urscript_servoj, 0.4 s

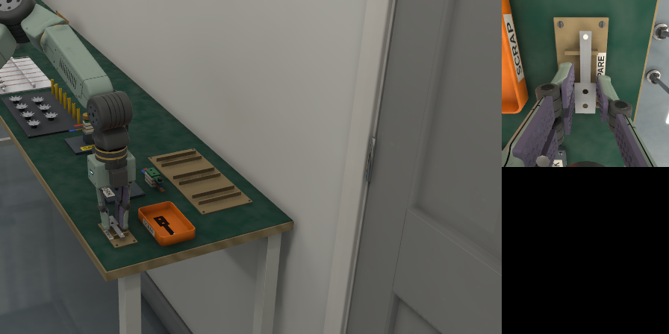R joints -26 124 94 120 61 71 -172, 557 -242 33, 0 0 -100, -100 9 0, 21. Torso joints 564. Camera -10 -1458 867, 53 71 -47, 82 -58 6
servoj([-0.4617, 2.1624, 1.6404, 2.0947, 1.0700, 1.2338, -3.0101])
rq_move(210)
set_torso([0.564])

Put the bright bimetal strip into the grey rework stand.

servoj([-0.5733, 2.0638, 1.4673, 2.0628, 1.0874, 1.4252, -2.9736])
rq_move(227)
